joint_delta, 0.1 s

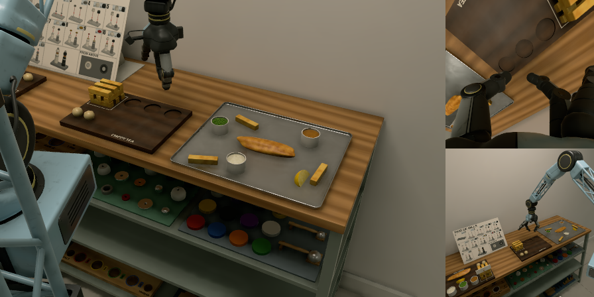R joints 13 42 5 98 -3 39 -33, 757 -113 987, 3 2 -100, 90 43 4, 31, tips 0 -29 176, 30 124 157, 0 25 178, -30 124 157. Torso joints 606. Camera -405 -405 1600, 80 8 -60, 10 -99 1

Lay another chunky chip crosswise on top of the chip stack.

R514499455501541493595495t500503500i500501500m500499501r500501500
